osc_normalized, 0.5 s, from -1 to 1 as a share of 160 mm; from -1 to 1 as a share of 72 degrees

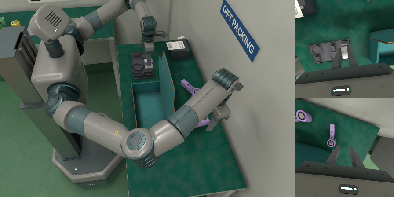R 668 -365 210, 0 0 -100, 15 -99 0, 44. L 491 144 106, 1 -1 -100, -1 -100 1, 21. Base. Camera 360 -779 977, 8 60 -80, 99 -14 0

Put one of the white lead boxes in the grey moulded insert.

[0.001, -0.002, -0.001, 0.000, 0.000, 0.000, 0.31, -0.020, -0.014, -0.148, 0.000, 0.000, 0.000, 0.69, 0.000, 0.000, 0.000]
